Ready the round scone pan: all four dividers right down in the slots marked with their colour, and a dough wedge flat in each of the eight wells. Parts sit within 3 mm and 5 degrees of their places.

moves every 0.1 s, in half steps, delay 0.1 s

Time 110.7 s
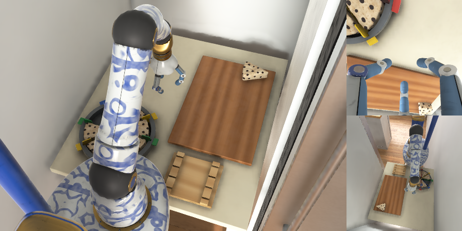C555 R485766475504600508547491588058t500463646i532518646m468519646e471649409

R618500538504466492500
R618502538503466491500
R616504539503466491500
R616506539503466491500
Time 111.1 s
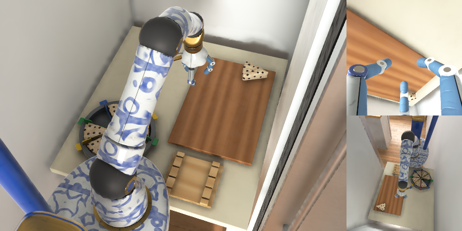C555 R510766484508599511523487597058t500463646i532518646m468519646e484656412

R616510539503466491500
R616512539503466491500
R615516541502466489500
R614520539502468489500
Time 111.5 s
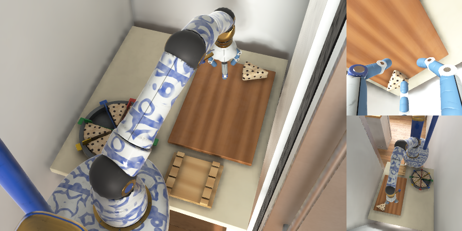C555 R539768494511598515494486599058t500463646i532518646m468519646e500674417

R604526538502470489500
R589530534503474491500
R557532524503482493500
R531528513501492494500
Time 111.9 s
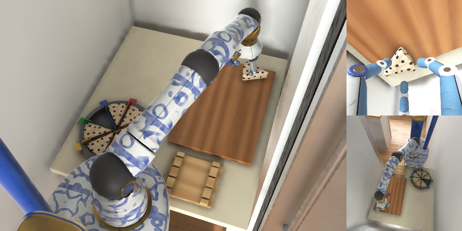C555 R557773500513598518476486596058t500463646i532518646m468519646e506692421

R510516508502496496500
R501506504
hold
hold
